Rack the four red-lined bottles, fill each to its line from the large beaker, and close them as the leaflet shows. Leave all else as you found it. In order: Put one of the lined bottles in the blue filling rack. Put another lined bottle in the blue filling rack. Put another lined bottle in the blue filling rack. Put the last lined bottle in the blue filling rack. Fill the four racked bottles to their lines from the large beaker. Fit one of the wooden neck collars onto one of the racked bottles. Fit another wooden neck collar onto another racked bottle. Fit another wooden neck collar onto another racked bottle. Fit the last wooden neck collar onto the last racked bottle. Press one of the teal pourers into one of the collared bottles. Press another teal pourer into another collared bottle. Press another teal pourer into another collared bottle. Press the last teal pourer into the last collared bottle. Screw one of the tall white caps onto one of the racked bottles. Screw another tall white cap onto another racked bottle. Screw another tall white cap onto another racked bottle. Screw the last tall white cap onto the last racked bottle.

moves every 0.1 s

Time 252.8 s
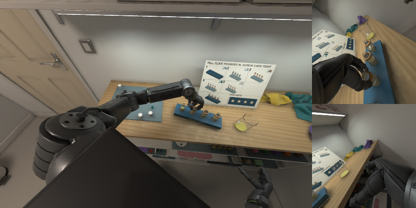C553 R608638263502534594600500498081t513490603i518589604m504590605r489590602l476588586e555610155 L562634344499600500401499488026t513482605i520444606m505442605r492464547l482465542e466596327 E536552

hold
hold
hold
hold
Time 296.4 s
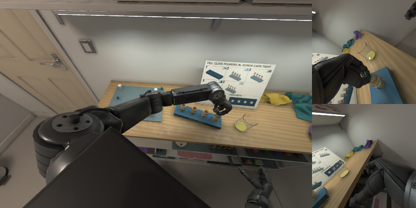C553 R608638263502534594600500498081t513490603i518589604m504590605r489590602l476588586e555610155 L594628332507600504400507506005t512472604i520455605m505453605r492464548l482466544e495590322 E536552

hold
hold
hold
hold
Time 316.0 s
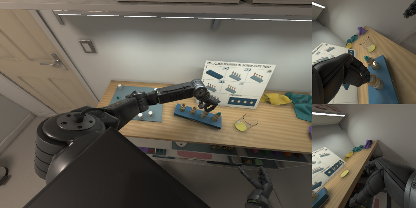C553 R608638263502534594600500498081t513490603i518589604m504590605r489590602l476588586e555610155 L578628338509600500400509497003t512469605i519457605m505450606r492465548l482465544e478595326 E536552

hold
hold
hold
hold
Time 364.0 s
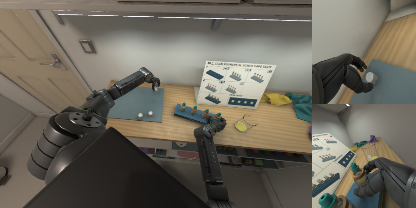C553 R594642331527546585595500470047t513510605i520570605m505569605r492534556l482533550e556624226 L500642400500600499445499417040t512487604i520434605m505435605r492466555l482467550e437593325 E536552

hold
hold
hold
L501507499500499500500
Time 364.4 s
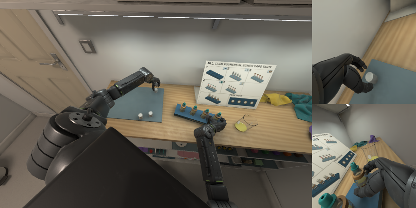C553 R594642331527546585595500470047t513510605i520570605m505569605r492534556l482533550e556624226 L500642399500600499445499417040t512487604i520434605m505435605r492466555l482467550e437593325 E536552

L502515499
L502517499
L501514499
hold
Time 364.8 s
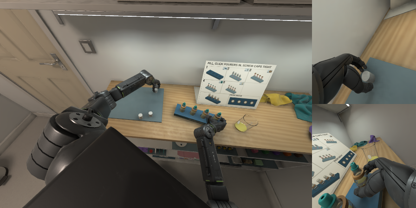C553 R594642331527546585595500470047t513510605i520570605m505569605r492534556l482533550e555624225 L501647400500600499445499416040t512487604i520434605m505435605r492466555l482467550e439594324 E536552

hold
hold
hold
R501499498
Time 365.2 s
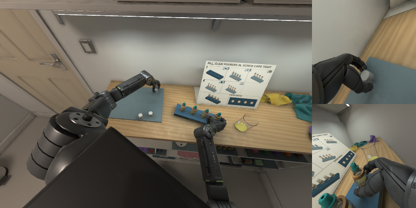C553 R594642331527546585595500470047t513510605i520570605m505569605r492534556l482533550e556624226 L500647400500600499445499416040t512487604i520434605m505435605r492466555l482467550e439594324 E536552

R501499497501500500500
hold
hold
R500499498
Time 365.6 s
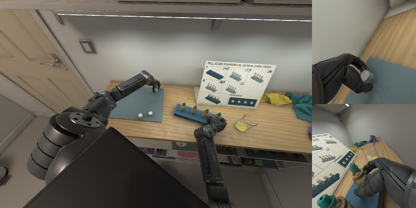C553 R594641330527545585595500470047t513510605i520570605m505569605r492534556l482533550e556624225 L500647400500600499445499416040t512487604i520434605m505435605r492466555l482467550e439594324 E536552

hold
hold
Rt500505500i500495500m500495500 Lt500495500i500505500m500505500
hold
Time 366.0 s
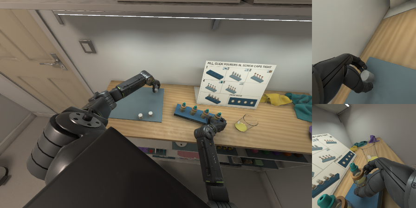C553 R594641330527545585595500470043t513512605i520567605m505567605r492534556l482533550e556624225 L500647400500600499445499416035t513485604i520437605m505437605r492466555l482467550e439594324 E536552

Ri500495500m500495500 Lm500505500
Rt500504500i500495500m500495500 Lt500496500i500504500m500505500
Rt500504500i500495500m500495500 Li500504500m500505500
Rt500504500i500495500m500495500 Lt500497500i500504500m500505500
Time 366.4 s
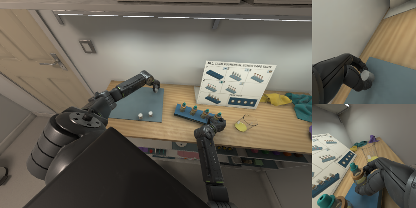C553 R594641330527545585595500470033t513516605i520562605m505561606r492534556l482533550e556624225 L500647400500600499445499416025t513480604i520442605m505443605r492466555l482467550e439594324 E536552

Rt500499500i500495500m500499500 Lt500497500i500504500m501505500
Rt500507499i500498500m500497499r500500499 Lt500496500i500504500m501505500
Rt501519495i499493498m500492497r500500498l500500498 Lt500501500i500504500m500499500
Rt503530490i499489496m500488495r500500497 Lt500499500i500501500m500502499
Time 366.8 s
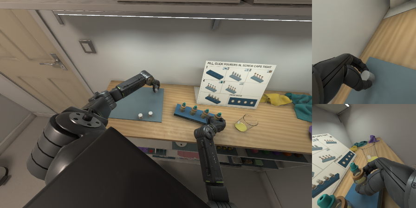C553 R594641330527545585595500470030t513517604i520560605m505560605r492534555l482533549e556624225 L500647400500600499445499416023t513481605i520446605m505445606r492466555l482467550e439594324 E536552

Rt503530490i499486496m499486495 Lt501488497i499504499m499507497r500500499
Ri499485496m499485495r500500498l501500498 Lt502478494i498508498m499511496r500500497l501500498
Rr500500498 L501494498t502478493i498509497
Ri498485496r500500498l501500498 L503484498501499500500i499510497m500511496
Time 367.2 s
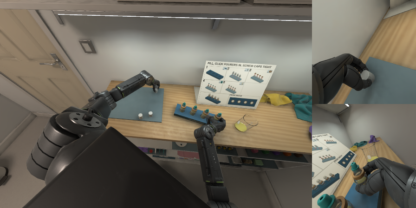C553 R594641330527545585595500470029t513518604i520560605m505560605r492533552l483533547e556624225 L500647400500600499445499416019t513478604i520446605m505446605r492466553l482467548e439594324 E536552

Rr500500498l500500498 L510472496501498500500r500500498l501500498
L522463493500497500500r500500498
Rr500500498l500500498 L538460489500497500500r500500498l500500498
L553463485500497500500t501478493i498511496m499512495r500500498l500500498
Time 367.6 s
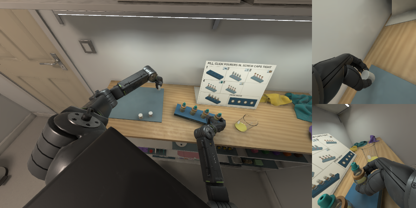C553 R594641330527545585595500470029t513518604i520559605m505560605r492533550l482533545e556624225 L508637398500600500448500415019t513478604i521446605m505446606r492467551l483467546e440593326 E536552

L564469482500496500500r500500498
Rr500501499l500501499 L570475480500496500500t502476491i497512496m500514494r500500498l500499498
L573480479500495500500t503473489i497513495m500515493r500499498
L574483477501496500500t503471489i498514495
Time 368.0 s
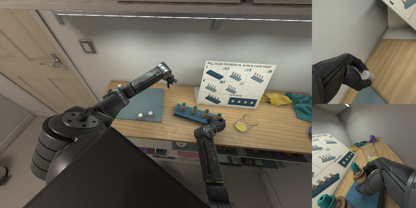C553 R594641330527545585595500470029t513518604i520559605m505560605r492534548l482534543e555624225 L528629392500600499452499412019t513478604i520446605m505446606r492466548l482466544e454594328 E536552

L573485474501496500500l500499499
Rr500501499l500501499 L572486470501496500500t502475491i498512496m499514494r500499499
L569486465501495500500t502480493i498509497m500511495e557494496
L567486460501495500500t502478493i498510497m500512495
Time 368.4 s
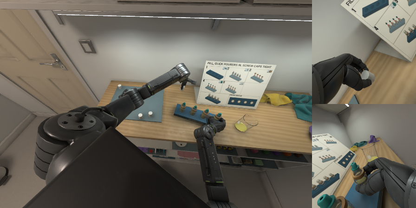C553 R594641330527545585595500470029t513518604i520559605m505560605r492535548l482535543e555624225 L550625384500600500456500410019t513478604i520446605m505447606r492465547l482465543e471594328 E536552

L564486455501495500500t502475491i498512496m500513494r499499499
Rr499501499 L561485451500496500500t503472489i498513495m499515493e549492488
L558485446500496499500t503471488i498514495e540475500
L553486442500496499500e533457511
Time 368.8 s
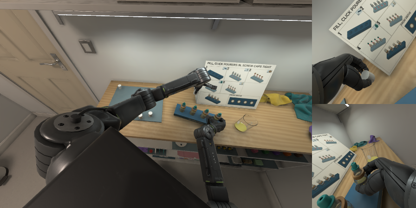C553 R594642330527545585595500470029t513518604i520559605m505559605r491536547l482535542e555624225 L569621369500600500460500408018t513478604i521447605m505447606r491464547l482465543e486591325 E536552

L548487439500496500500e532443515
L543489437500496500500e537440510
L540490437499495501500e541442500
L538492438499495500500e546449490
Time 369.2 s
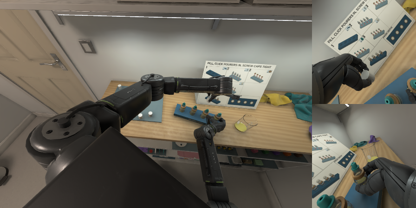C553 R594642330527545585595500470029t513518604i520559605m505559605r491536547l482535542e555624225 L583618350500600501464501407018t513477604i521447605m505447606r491464547l482465543e496574328 E536552

L535494442499495501500e547458481
L531498448500496500500e542470477
Rt501529490 L525503459500497500500e534483477
L516509472
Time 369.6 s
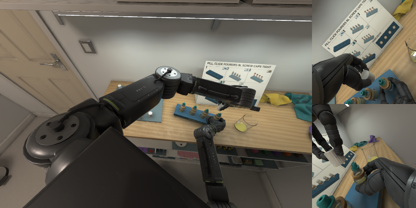C553 R594642330527545585595500470029t513518604i520559605m505559605r491536547l482535542e555624225 L593618335500600501468501405018t513477604i521447605m505447606r491464547l482465543e509563323 E536552

L509510483
Lt502479493i497510497m500512495r500499500
L501504496t502480494
hold
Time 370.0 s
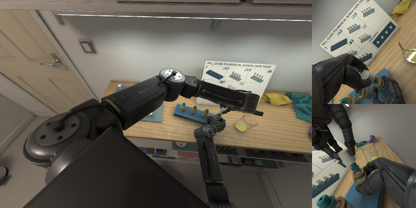C553 R594641330527545585595500470029t513518604i520559605m505559605r491536547l482535542e555624225 L595620332500600501469501405019t513478604i520446605m505447606r491464547l482465543e512564320 E536552

Lm500511495
hold
hold
hold
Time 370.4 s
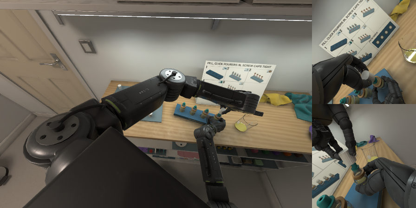C553 R594641330527545585595500470029t513518604i520559605m505559605r491536547l482535542e555624225 L595620332500600501468501405019t513478605i520446605m505447605r491464547l482465543e512564320 E536552

hold
L498500500
hold
hold
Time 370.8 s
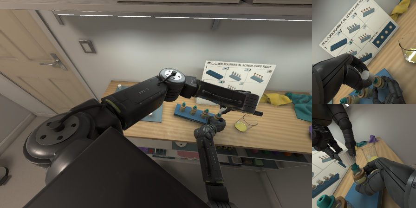C553 R594641330527545585595500470029t513518604i520559605m505559605r491536547l482535542e555624225 L594621332500600501468501405019t513478605i520446605m505447605r491464547l482465543e512564320 E536552

hold
hold
hold
hold
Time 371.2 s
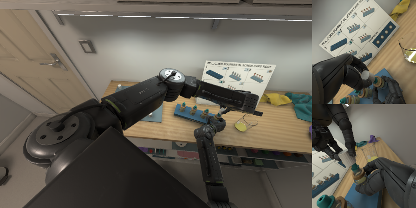C553 R594641330527545585595500470029t513518604i520559605m505559605r491536547l482535542e555624225 L594621332500600501468501405019t513478605i520446605m505447605r491464547l482465543e512564320 E536552

hold
Lt501479493
hold
L499500499500499500500
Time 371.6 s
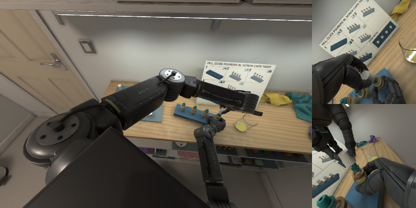C553 R594641330527545585595500470029t513518604i520559605m505559605r491536547l482535542e555624225 L594621332500600501468501405019t513478605i520446605m505447605r491464547l482465543e512564320 E536552

L499502498499499500500
L498504497
L499506497
L499507498
